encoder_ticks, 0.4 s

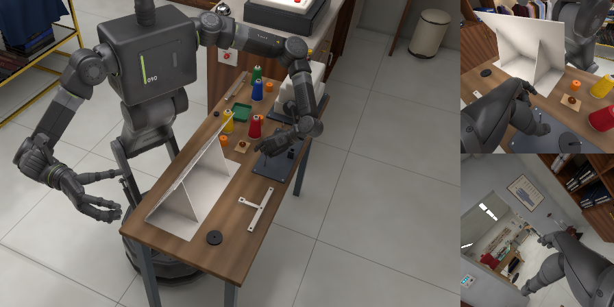R joints 12 49 19 109 -94 44 -121, 502 -352 486, 46 88 -7, 89 -46 6, 96, tips 15 -12 123, 21 106 124, 4 106 125, -13 107 122, -28 104 102. L joints 64 55 -91 80 121 -85 -70, 316 290 128, -53 12 -84, 14 99 5, 49, tips 15 -3 125, 15 -91 125, 6 -44 74, -10 -40 66, -22 -39 59. Torso joints 385. Base. Camera 1145 -507 1240, -56 42 -71, 58 82 3
2185,2600,2261,3283,982,2553,669,96,15,-12,123,21,106,124,4,106,125,-13,107,122,-28,104,102,2779,2674,1012,2962,3429,1084,1255,49,15,-3,125,15,-91,125,6,-44,74,-10,-40,66,-22,-39,59,385,0,0,2048

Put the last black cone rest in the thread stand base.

2186,2601,2261,3283,982,2553,669,96,15,-12,123,21,106,124,4,106,125,-13,107,122,-28,104,102,2756,2642,1051,2984,3447,1244,1437,50,15,-3,124,15,-91,125,6,-44,74,-10,-40,65,-22,-39,59,385,0,0,2048
